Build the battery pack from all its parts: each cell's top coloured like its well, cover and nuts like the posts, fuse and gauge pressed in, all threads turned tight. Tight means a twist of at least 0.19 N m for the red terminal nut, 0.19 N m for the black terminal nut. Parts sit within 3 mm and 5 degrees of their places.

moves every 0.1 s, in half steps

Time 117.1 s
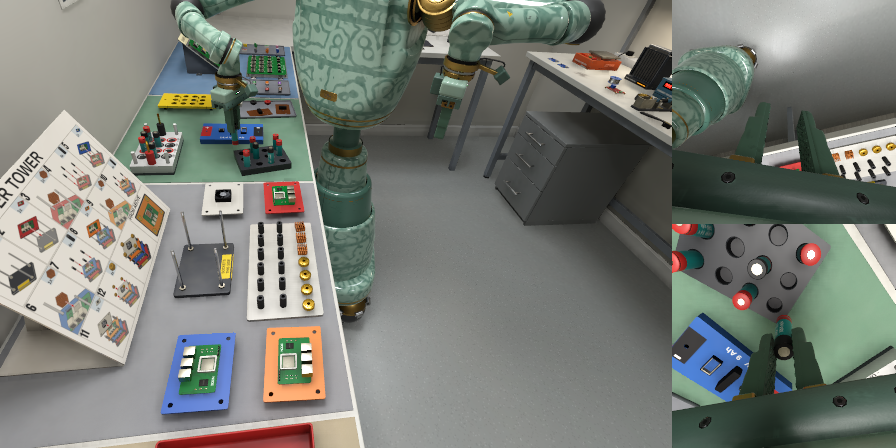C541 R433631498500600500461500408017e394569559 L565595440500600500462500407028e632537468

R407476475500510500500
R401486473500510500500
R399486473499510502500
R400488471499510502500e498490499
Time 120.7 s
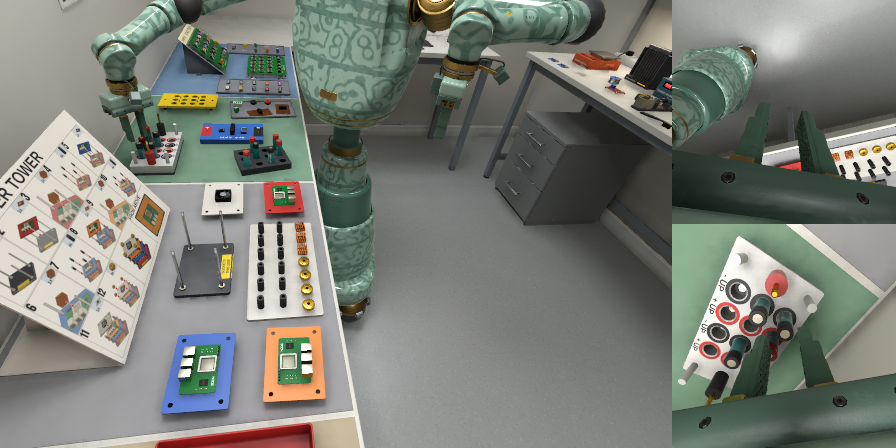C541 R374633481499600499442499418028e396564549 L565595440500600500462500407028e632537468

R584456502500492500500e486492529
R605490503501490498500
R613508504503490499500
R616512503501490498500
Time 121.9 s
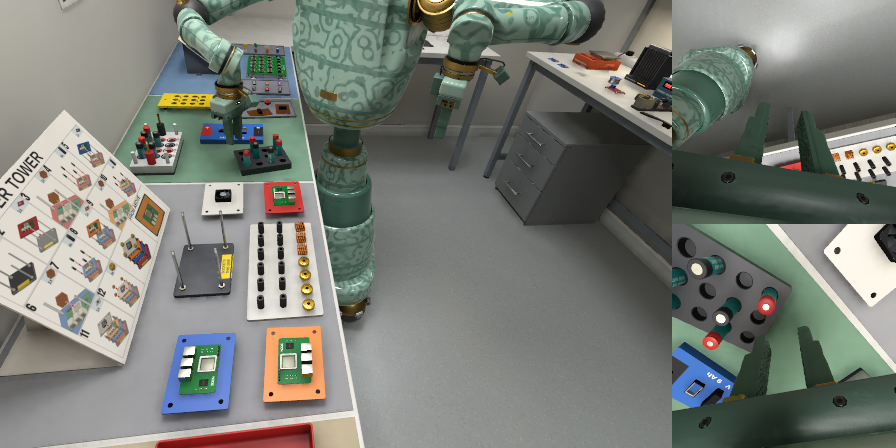C541 R440634483500600500460500408028e402572544 L565595440500600500462500407028e631537468

R542522502500496500500
R515508501
hold
hold
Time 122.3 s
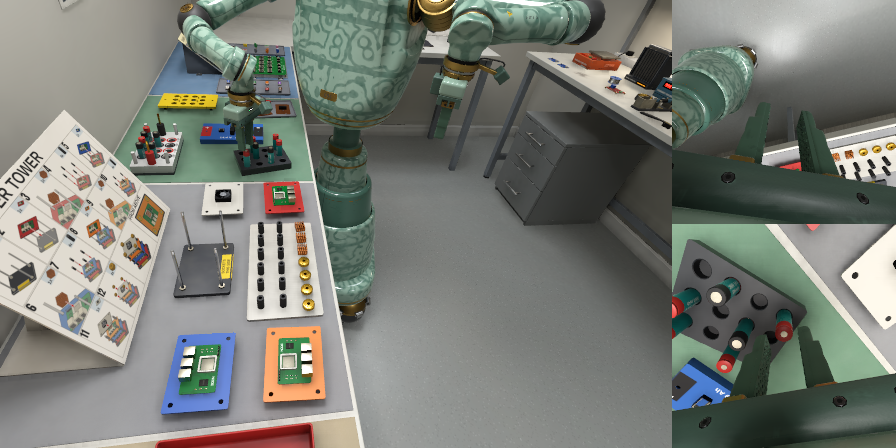C541 R446637483500600500462500407028e404574541 L565595440500600500462500407028e632537468

hold
hold
R499516502500498500500
R499532502
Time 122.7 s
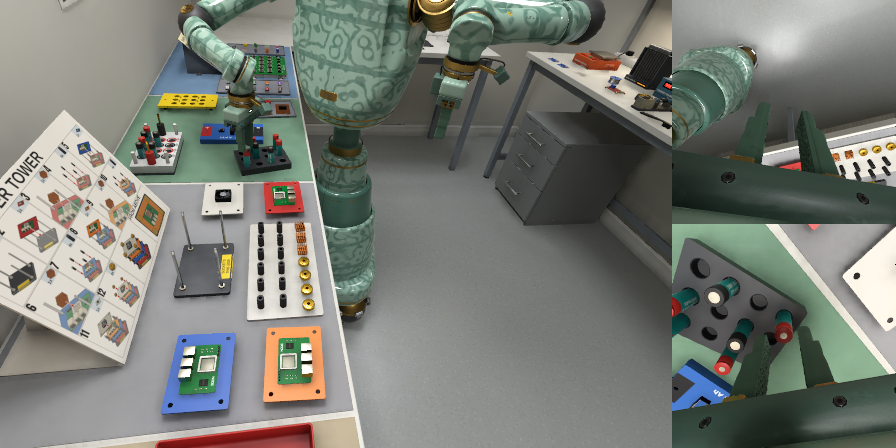C541 R446639483500600500463500407028e404575542 L565595440500600500462500407028e632537468

R502538501
R502534501
R499522502
hold
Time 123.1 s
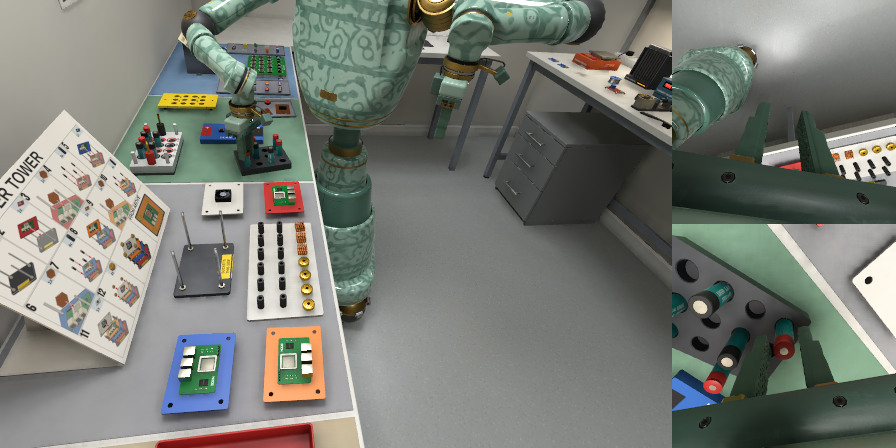C541 R446645483500600500463500407028e406578542 L565595440500600500462500407028e632537468

R500500500
hold
R502500501500500500481
hold
hold
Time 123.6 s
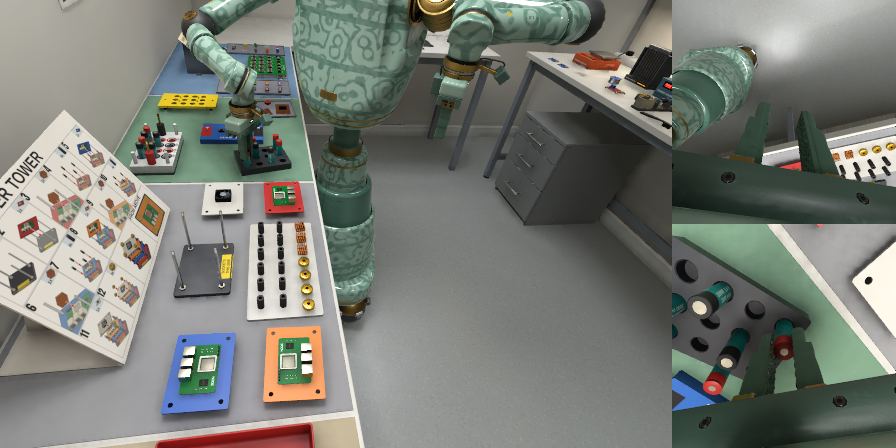C541 R446645483500600500463500407017e406578542 L565595440500600500462500407028e632537468

hold
R499494502
R499464502
R493432502
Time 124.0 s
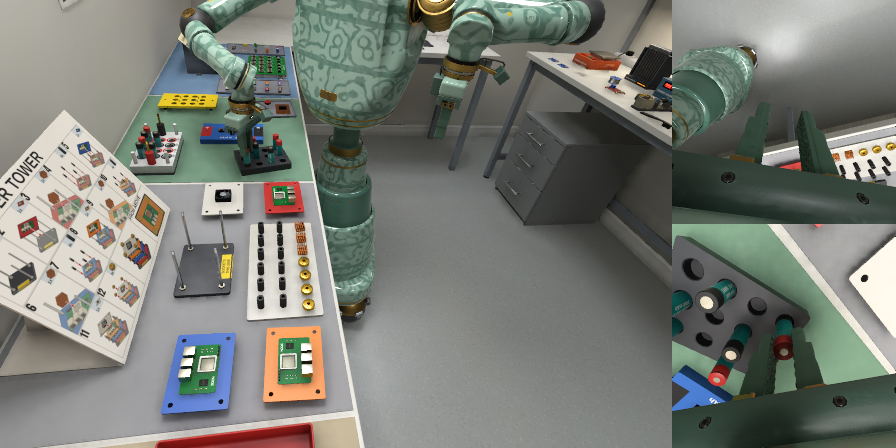C541 R446641483500600500463500407017e405577542 L565595440500600500462500407028e632537468

R471420509500502500500
R445426519500506500500
R420450527500508500500e462468552
R404474532500510500500e466482564
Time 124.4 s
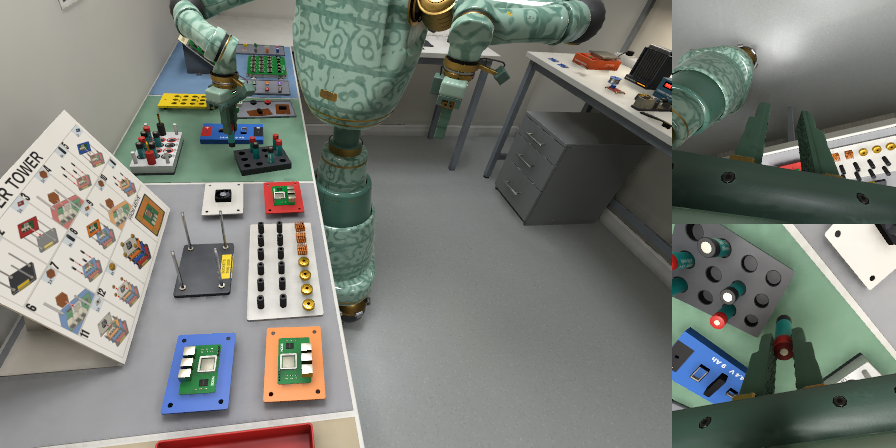C541 R433628487500600500459500409017e398568548 L565595440500600500462500407028e632537468

R396488535502510501500e470482568
R394490535502510501500
R394490535500510500500
R394492535500510500500
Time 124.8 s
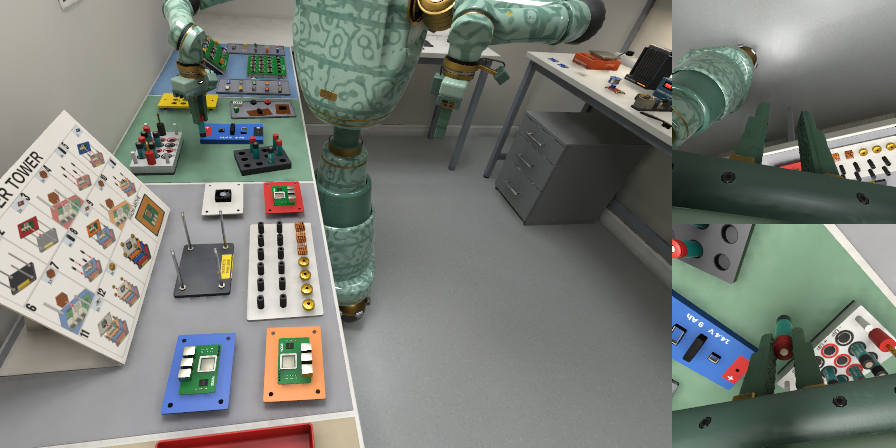C541 R410626494500600500452500412017e392564563 L565595440500600500462500407028e632537468

R396490535500510500500
R396490535500512500500
R396490535500512500500
R399492534499510502500
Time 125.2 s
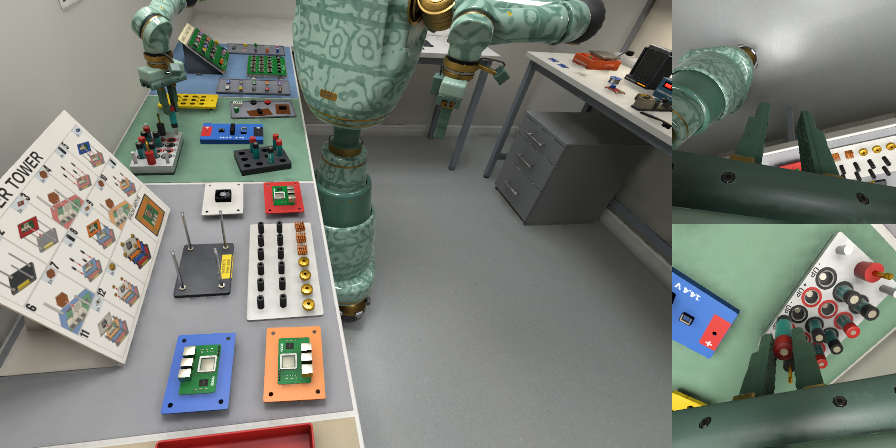C541 R388624502501600500445500416017e389560573 L565595440500600500462500407028e632537468

R409502529499508502500
R428514523501506503500
R459512515502504501500
hold
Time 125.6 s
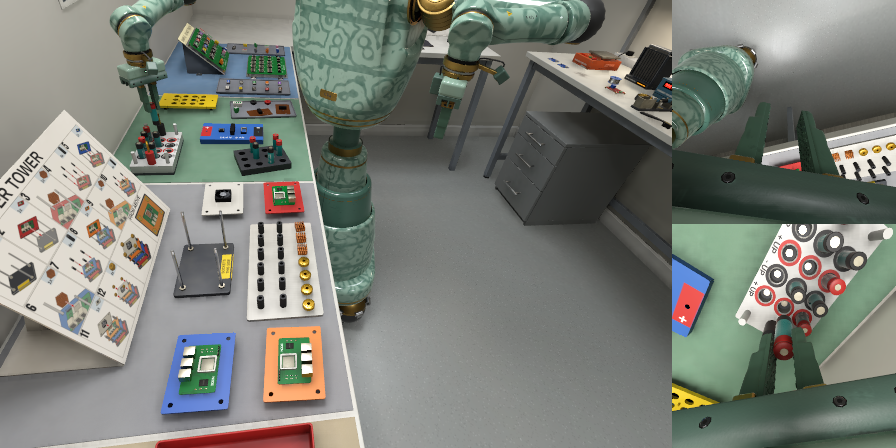C541 R375626506500600500442501419017e389559576 L565595440500600500462500407028e632537468

hold
R503498499499500502500
hold
R500500500
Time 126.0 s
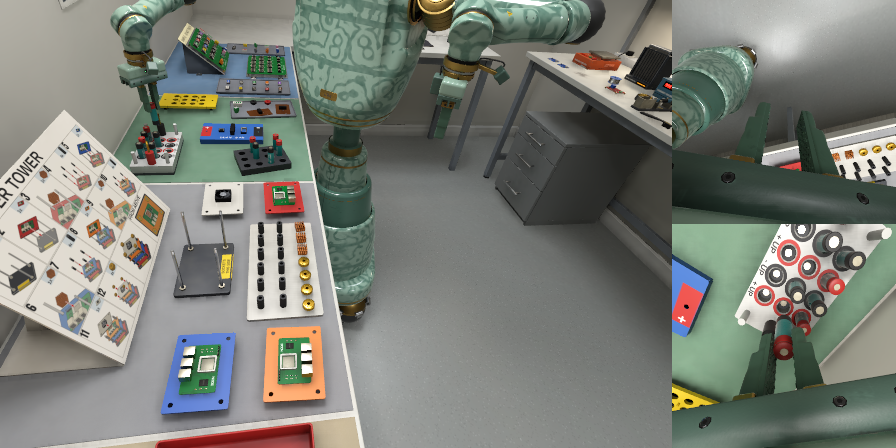C541 R376626506500600500442500419017e389559576 L565595440500600500462500407028e632537468

R500506500
R502532501
R504558501
R502568501
